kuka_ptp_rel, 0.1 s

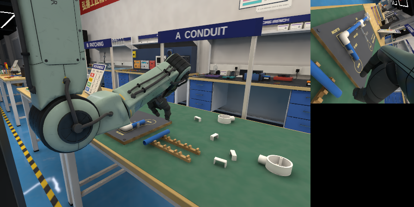R joints -21 -8 117 40 -84 -95, 407 268 92, 40 21 -89, -37 93 5, 19, tips 20 29 148, 20 82 150, 8 52 89, -13 48 80. Torso joints 717. Camera 90 -350 337, 40 87 -27, 91 -42 -1

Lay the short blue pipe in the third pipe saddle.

PTP_REL {A1 1.08, A2 -0.33, A3 -0.99, A4 0.46, A5 0.31, A6 -1.66}
